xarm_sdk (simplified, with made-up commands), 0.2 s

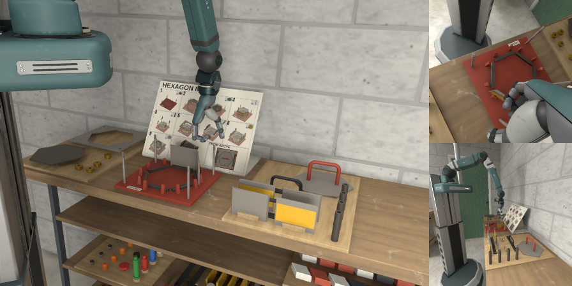R 476 256 168, 55 -24 -80, -73 33 -60, 22, tips 15 37 124, 24 74 97, 5 75 103. Base. Camera 96 -760 553, 32 88 -35, 94 -33 3
arm.set_servo_cartesian([476.3, 255.6, 168.2, -142.9, 0.2, -114.0])
arm.set_gripper_position(199)
arm.move_thumb(15.4, 36.6, 124.0)
arm.move_index(23.6, 73.5, 96.9)
arm.move_middle(4.8, 74.6, 103.2)
base.move(0.0, 0.0, 0.0)

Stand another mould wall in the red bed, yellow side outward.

arm.set_servo_cartesian([496.3, 215.1, 168.6, -142.9, 0.2, -129.1])
arm.set_gripper_position(208)
arm.move_thumb(15.2, 35.8, 124.4)
arm.move_index(23.6, 73.4, 96.9)
arm.move_middle(4.8, 74.4, 103.2)
base.move(-0.2, 0.0, 0.0)
